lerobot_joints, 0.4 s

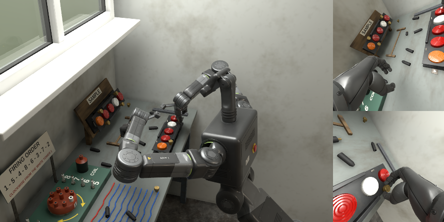R joints 123 50 -118 129 -109 105 -55, 416 -288 74, -11 -13 -98, 60 -80 4, 19, tips 14 29 124, 24 62 126, 6 64 125, -10 43 56, -22 42 51. L joints 119 51 -96 121 81 -64 45, 470 123 156, 0 0 -100, -86 51 0, 35, tips 14 -22 124, 24 -72 126, 6 -72 125, -10 -40 66, -22 -39 59. Torso joints 190. Base. Camera -294 1261 1132, 39 -77 -51, -88 -47 2
{"right_j1.pos": 123.3, "right_j2.pos": 49.8, "right_j3.pos": -117.7, "right_j4.pos": 128.7, "right_j5.pos": -108.8, "right_j6.pos": 105.1, "right_j7.pos": -55.4, "right_grip.pos": 20, "right_thumb_x.pos": 14.1, "right_thumb_y.pos": 29.0, "right_thumb_z.pos": 124.5, "right_index_x.pos": 24.0, "right_index_y.pos": 62.3, "right_index_z.pos": 126.0, "right_middle_x.pos": 5.9, "right_middle_y.pos": 63.8, "right_middle_z.pos": 125.0, "right_ring_x.pos": -10.0, "right_ring_y.pos": 42.9, "right_ring_z.pos": 55.9, "right_little_x.pos": -21.9, "right_little_y.pos": 41.8, "right_little_z.pos": 50.8, "left_j1.pos": 118.8, "left_j2.pos": 50.9, "left_j3.pos": -95.7, "left_j4.pos": 121.0, "left_j5.pos": 80.9, "left_j6.pos": -64.1, "left_j7.pos": 44.5, "left_grip.pos": 36, "left_thumb_x.pos": 14.4, "left_thumb_y.pos": -21.7, "left_thumb_z.pos": 123.8, "left_index_x.pos": 23.9, "left_index_y.pos": -71.6, "left_index_z.pos": 125.7, "left_middle_x.pos": 6.3, "left_middle_y.pos": -71.8, "left_middle_z.pos": 125.0, "left_ring_x.pos": -10.0, "left_ring_y.pos": -40.0, "left_ring_z.pos": 66.0, "left_little_x.pos": -21.6, "left_little_y.pos": -38.7, "left_little_z.pos": 59.3, "t1.pos": 189.7, "forward.pos": 0.0, "left.pos": 0.0, "turn_left.pos": 0.0}

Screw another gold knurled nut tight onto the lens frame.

{"right_j1.pos": 123.8, "right_j2.pos": 55.1, "right_j3.pos": -116.9, "right_j4.pos": 136.0, "right_j5.pos": -114.6, "right_j6.pos": 102.0, "right_j7.pos": -50.0, "right_grip.pos": 27, "right_thumb_x.pos": 14.1, "right_thumb_y.pos": 26.1, "right_thumb_z.pos": 124.4, "right_index_x.pos": 24.0, "right_index_y.pos": 66.9, "right_index_z.pos": 126.0, "right_middle_x.pos": 5.9, "right_middle_y.pos": 66.8, "right_middle_z.pos": 124.9, "right_ring_x.pos": -10.1, "right_ring_y.pos": 42.5, "right_ring_z.pos": 56.9, "right_little_x.pos": -21.3, "right_little_y.pos": 41.0, "right_little_z.pos": 51.4, "left_j1.pos": 118.7, "left_j2.pos": 51.0, "left_j3.pos": -95.7, "left_j4.pos": 120.9, "left_j5.pos": 80.9, "left_j6.pos": -64.1, "left_j7.pos": 44.5, "left_grip.pos": 37, "left_thumb_x.pos": 14.6, "left_thumb_y.pos": -21.6, "left_thumb_z.pos": 123.8, "left_index_x.pos": 23.9, "left_index_y.pos": -71.6, "left_index_z.pos": 125.7, "left_middle_x.pos": 5.5, "left_middle_y.pos": -71.5, "left_middle_z.pos": 125.7, "left_ring_x.pos": -10.0, "left_ring_y.pos": -39.9, "left_ring_z.pos": 65.9, "left_little_x.pos": -21.2, "left_little_y.pos": -39.1, "left_little_z.pos": 58.6, "t1.pos": 189.7, "forward.pos": -0.1, "left.pos": -0.1, "turn_left.pos": 0.0}
